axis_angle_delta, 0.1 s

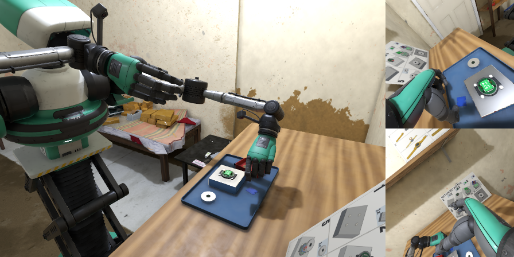R 450 116 399, 43 83 -35, 88 -48 -6, 96, tips 15 -12 123, 21 106 124, 4 106 125, -13 107 122, -28 104 102. L 573 328 66, -2 -6 -100, -20 98 -6, 35, tips 16 -10 117, 16 -77 109, 6 -44 75, -10 -40 66, -22 -39 60. Base. Camera 851 -250 502, -62 68 -39, 75 66 -3

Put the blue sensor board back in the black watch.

right position: 0.0 0.0 0.0
left position: 0.1 0.1 -0.1; rotation: 0.13 -0.14 -0.98 5.1; gripper: 2.5; thumb: 0.0 -1.0 -1.1; index: 0.0 0.3 -0.1; middle: 0.0 0.1 0.0; ring: 0.0 0.0 0.0; little: 0.0 0.0 0.1
base: 0.0 0.0 0.0
